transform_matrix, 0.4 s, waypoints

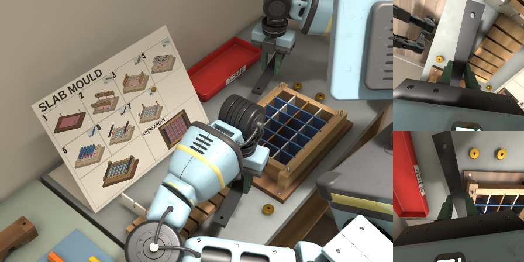R 631 -166 114, -1 0 -100, -92 -39 1, 27. L 388 201 113, 0 -1 -100, 92 39 -1, 27. Base. Camera -92 717 971, 55 -46 -70, -66 -75 -2
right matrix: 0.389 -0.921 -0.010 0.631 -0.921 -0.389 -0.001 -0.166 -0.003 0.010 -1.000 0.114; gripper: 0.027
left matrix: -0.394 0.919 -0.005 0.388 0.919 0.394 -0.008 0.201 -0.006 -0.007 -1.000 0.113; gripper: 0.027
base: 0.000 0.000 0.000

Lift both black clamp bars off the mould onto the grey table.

right matrix: 0.141 -0.990 -0.001 0.657 -0.990 -0.141 0.000 -0.161 0.000 0.001 -1.000 0.055; gripper: 0.000
left matrix: -0.143 0.990 -0.008 0.373 0.990 0.143 -0.005 0.226 -0.003 -0.009 -1.000 0.053; gripper: 0.000
